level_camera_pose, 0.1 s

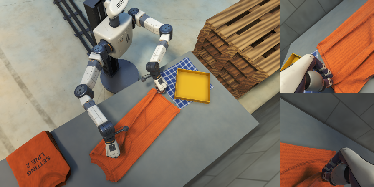R -123 1112 98, 1 100 0, 26 0 -96, 0, tips 13 39 125, 19 51 126, 4 51 125, -13 47 122, -28 49 109. L 157 1159 533, -1 100 2, -67 -2 74, 0, tips 15 -38 126, 22 -52 126, 4 -53 126, -13 -47 121, -27 -49 110. Base. Camera 2006, 2 91 40, 100 -2 0
R469778275501600500526500404000t500500500i500500500m500500500r500500500l500500500 L539790383499600502433498574000t500500500i500500500m500500500r500500500l500500500 B500500500

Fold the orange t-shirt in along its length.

R471781273t503522491i500487495m500496498l500501500 L540790382496600505433494574000t502477491i499511496m500506497
